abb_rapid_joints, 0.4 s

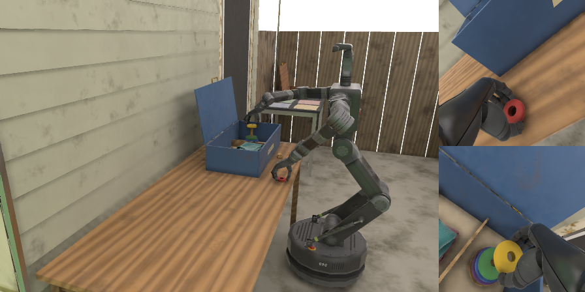R joints 82 35 -87 87 51 -65 59, 599 -156 940, 0 0 -100, 100 1 0, 66, tips 15 8 125, 20 88 126, 4 89 126, -13 84 122, -28 85 109. L joints 76 96 -127 128 2 -34 85, 271 384 796, 0 0 -100, -100 -1 0, 45, tips 15 -18 124, 21 -77 125, 4 -78 125, -13 -71 121, -28 -74 109. Torso joints 318. Base. Camera -21 2176 1572, 33 -89 -31, -94 -35 1
T_ROB_R: MoveAbsJ [81.7,35.4,-86.9,86.9,51.4,-65.3,58.7], vmax, fine, tool0;
T_ROB_R: g_MoveTo 65.7;
T_ROB_R: Set_thumb [15.2,8.2,124.8];
T_ROB_R: Set_index [20.2,88.4,125.6];
T_ROB_R: Set_middle [3.9,89.5,125.6];
T_ROB_R: Set_ring [-12.5,84.1,121.5];
T_ROB_R: Set_little [-27.5,85.4,109.5];
T_ROB_L: MoveAbsJ [76.2,95.7,-126.9,128.5,2.1,-34.1,85.2], vmax, fine, tool0;
T_ROB_L: g_MoveTo 44.6;
T_ROB_L: Set_thumb [15.0,-17.8,124.2];
T_ROB_L: Set_index [21.1,-76.9,125.3];
T_ROB_L: Set_middle [4.0,-77.9,125.3];
T_ROB_L: Set_ring [-12.5,-71.2,121.3];
T_ROB_L: Set_little [-27.5,-73.5,108.8];
Set_torso [318.1];
Set_base [0.0,0.0,0.0];

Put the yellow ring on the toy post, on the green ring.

T_ROB_R: MoveAbsJ [80.4,35.1,-87.2,86.2,50.2,-64.2,59.1], vmax, fine, tool0;
T_ROB_R: g_MoveTo 50.8;
T_ROB_R: Set_thumb [14.2,24.2,123.8];
T_ROB_R: Set_index [19.4,79.4,125.7];
T_ROB_R: Set_middle [4.7,82.4,125.2];
T_ROB_R: Set_ring [-12.6,83.9,121.5];
T_ROB_L: g_MoveTo 29.5;
T_ROB_L: Set_thumb [15.9,-30.0,122.2];
T_ROB_L: Set_index [20.7,-69.4,124.3];
T_ROB_L: Set_middle [4.2,-73.4,124.4];
T_ROB_L: Set_ring [-12.6,-71.6,121.3];
T_ROB_L: Set_little [-27.5,-73.9,108.8];
Set_base [0.1,0.0,0.0];
